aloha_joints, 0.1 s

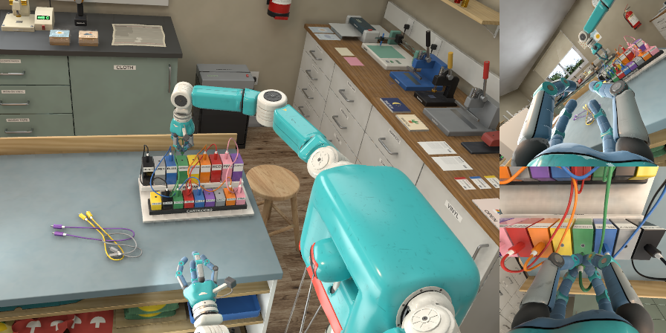R joints 41 90 -44 62 92 -88 27, 380 -710 164, -4 -7 -100, 72 -70 1, 4, tips 0 -8 121, 5 0 121, 0 9 122, -13 0 123. L joints 60 20 -83 81 -134 -33 -73, 417 -154 184, 7 -96 25, -100 -7 0, 30, tips 0 22 123, 22 0 123, 0 -22 123, -22 0 123. Torso joints 510. Base. Camera 601 750 1123, -26 -79 -56, -97 23 12
[1.048, 0.343, -1.447, 1.415, -2.344, -0.569, -1.271, 0.24, 0.000, 0.022, 0.123, 0.022, 0.000, 0.123, 0.000, -0.022, 0.123, -0.022, 0.000, 0.123, 0.713, 1.576, -0.776, 1.080, 1.609, -1.531, 0.470, 0.03, 0.000, -0.008, 0.121, 0.005, 0.000, 0.121, 0.000, 0.009, 0.122, -0.013, 0.000, 0.123, 0.510, 0.000, 0.000, 0.000]

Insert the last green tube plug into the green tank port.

[1.048, 0.343, -1.447, 1.415, -2.343, -0.569, -1.271, 0.24, 0.000, 0.022, 0.123, 0.021, 0.000, 0.123, 0.000, -0.023, 0.124, -0.022, 0.000, 0.123, 0.691, 1.572, -0.783, 1.127, 1.596, -1.511, 0.515, 0.00, 0.000, 0.015, 0.103, -0.026, 0.000, 0.092, 0.000, -0.024, 0.092, 0.024, 0.000, 0.091, 0.510, 0.000, 0.000, 0.000]
